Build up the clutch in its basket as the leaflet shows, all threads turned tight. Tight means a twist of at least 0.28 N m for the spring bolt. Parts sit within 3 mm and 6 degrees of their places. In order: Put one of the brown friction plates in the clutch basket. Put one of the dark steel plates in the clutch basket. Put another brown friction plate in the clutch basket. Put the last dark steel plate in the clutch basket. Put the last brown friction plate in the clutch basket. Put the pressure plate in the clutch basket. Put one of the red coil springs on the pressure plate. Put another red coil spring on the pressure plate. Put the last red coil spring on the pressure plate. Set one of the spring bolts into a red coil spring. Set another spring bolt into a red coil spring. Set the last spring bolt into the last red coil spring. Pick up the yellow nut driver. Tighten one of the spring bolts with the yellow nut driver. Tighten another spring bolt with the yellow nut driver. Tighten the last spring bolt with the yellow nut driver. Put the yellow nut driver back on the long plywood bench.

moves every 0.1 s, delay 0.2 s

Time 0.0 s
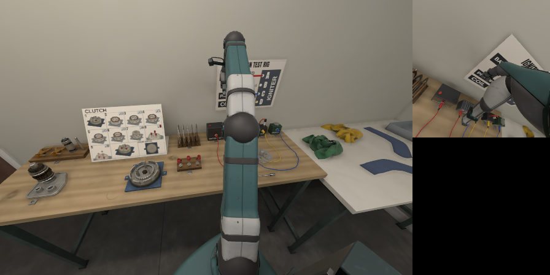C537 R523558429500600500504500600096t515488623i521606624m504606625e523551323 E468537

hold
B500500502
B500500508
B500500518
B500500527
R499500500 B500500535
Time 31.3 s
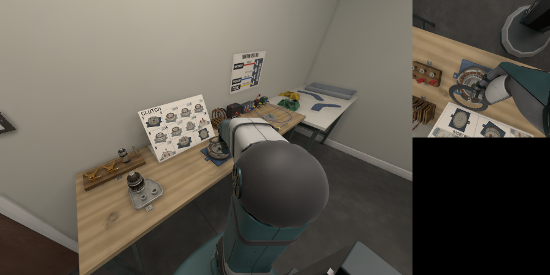C537 R523616391485540590519591463000t516540623i524550625m508551625e522535272 E468537

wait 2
R500507499500502501500
R499514499500503502500
R499517499500503502500
R499516499
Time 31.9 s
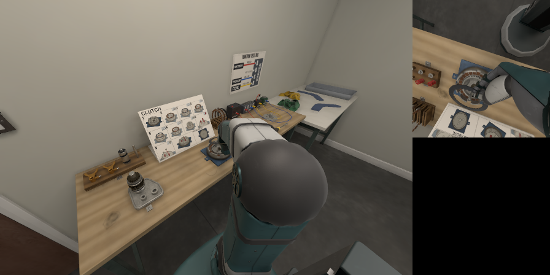C537 R523619391486540591517591462000t516540623i524550625m508551625e522535274 E468537

R499514499500501501500
R500512500
R500511500
R500510500
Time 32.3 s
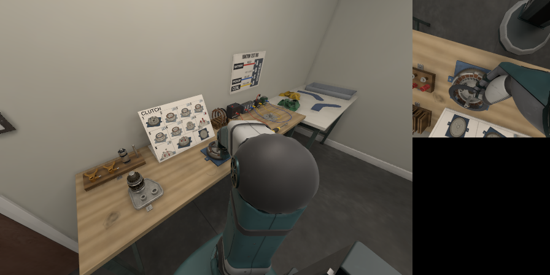C537 R522625391488540591515591462000t516540623i524550625m508551625e522535277 E468537

hold
hold
R500500500
hold
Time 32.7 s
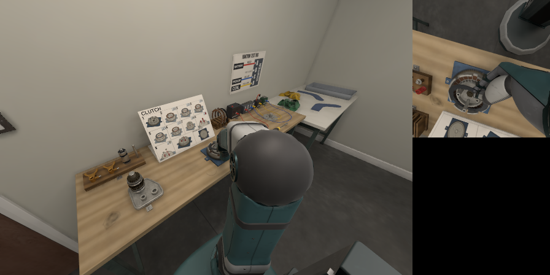C537 R522628391488540591515591462000t516540623i524550625m508551625e522535278 E468537

Rt503524488i496488494m498490494
Rt501509497i499496498m499496498
Rt500499500i500501500m500501500
Rt500497500i500503500m499503500
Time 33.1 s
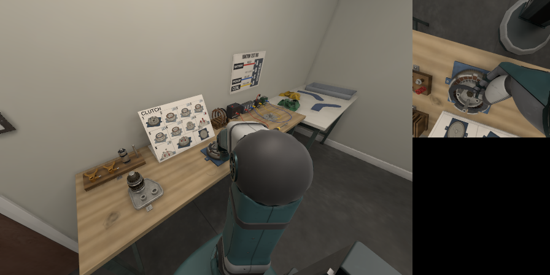C537 R522628391488540591515591462000t515540624i524551625m509551625e522535278 E468537

Rt500496500i500505500m500505500
Rt500494500i501509500m500508500
Rt500496500i500507500m499506500
Rt500499500i499503500m500503500
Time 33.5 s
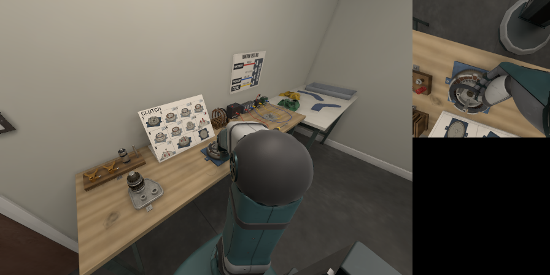C537 R522628391488540591515591462007t515535624i525557625m508557625e522535278 E468537

R500501499m499503501
R500502496m499504501
R501503493t500500501m499504502
R501504491m499505502
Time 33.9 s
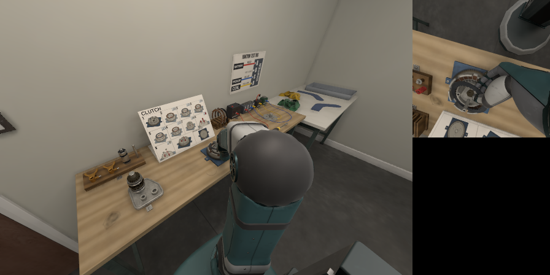C537 R522628390488540591515591462010t515534624i524560625m507557624e522535278 E468537

R502504490
R502502490m500505502
R502499489499501500500
R502490489m500499500
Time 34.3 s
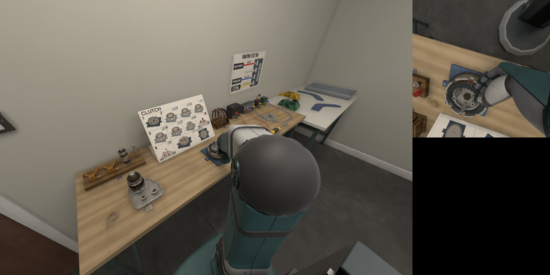C537 R523629386488540591516591462013t515533625i524560625m506562626e522535274 E468537

R501481490
R501468497501499499500m500498499
R502459507501497498500
R505462523503491493500
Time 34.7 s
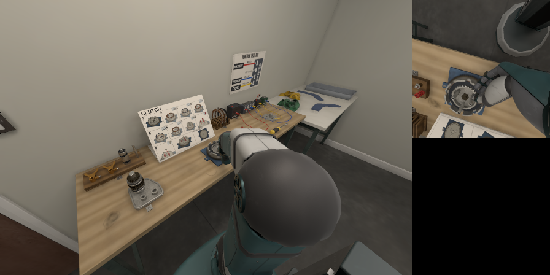C537 R524621383488540591516591462012t515533625i524560625m506561626e522535266 E468537

R509471536506484488500
R512483545507480484500
R513491547508478481500
R514494548508478480500
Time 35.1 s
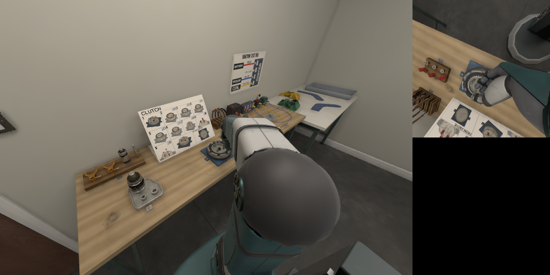C537 R526608396475537590537589473012t515533625i524560625m506560625e522535272 E468537

R514495547508478479500
R513495546507479479500
R513494546507480478500
R513494546507480478500
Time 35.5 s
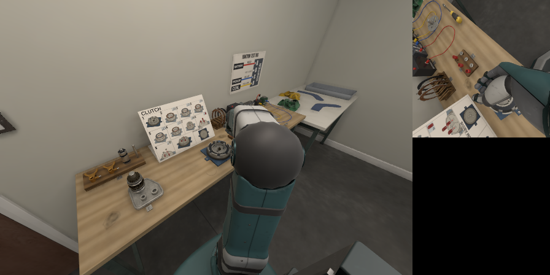C537 R531606416458538582567575499012t515533625i524560625m506560625e523536289 E468537

R512494546506480477500
R512494546506481476500
R512494545506482476500
R511495545506482476500
